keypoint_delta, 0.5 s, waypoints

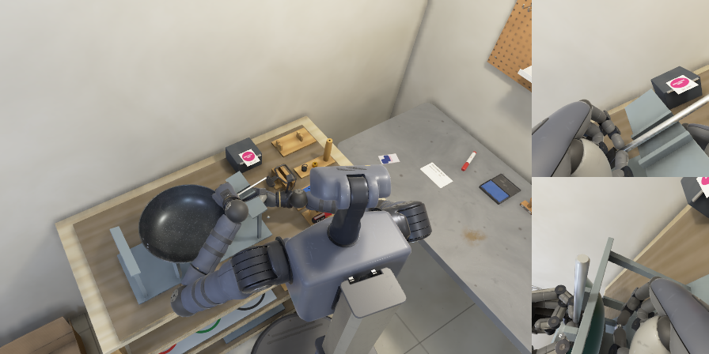R -68 1339 934, -79 -11 -60, -61 23 76, 0, tips 17 35 106, 19 54 108, 7 44 68, -10 41 60, -21 40 55. L -97 1293 923, 8 94 34, 55 25 -80, 0, tips 18 -36 107, 19 -53 108, 6 -44 65, -10 -42 57, -23 -46 100. Base. Camera 1478, 1 78 62, 100 -2 0

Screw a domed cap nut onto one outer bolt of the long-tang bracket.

R447527486511437514506431523t501502499i500498499m500500500r500499500l500500500 L500500500502501496497499504t500496498i501503498m500500500l500500500
